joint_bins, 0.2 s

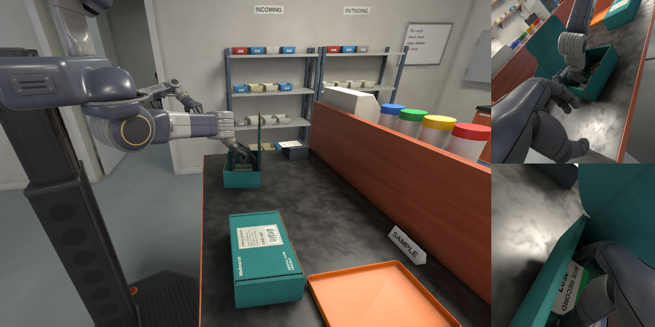R joints -25 77 -101 39 53 -80 105, 561 123 839, 0 0 -100, 86 -51 0, 93, tips 15 -7 124, 24 101 125, 6 101 125, -10 40 62, -22 40 56. L joints 86 79 -77 77 127 -88 -76, 422 393 1023, 10 -24 -97, -37 89 -26, 46, tips 15 -16 124, 24 -77 126, 6 -77 125, -10 -41 66, -21 -39 59. Torso joints 581. Base. Camera 85 -755 1337, 44 79 -44, 87 -49 -2

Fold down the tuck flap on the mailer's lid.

132 135 131 137 129 120 127 247 128 128 128 128 128 128 128 128 128 128 128 128 128 128 129 128 128 128 128 128 128 128 122 128 128 128 128 128 128 128 128 128 128 128 128 128 128 128 128 128 128 128
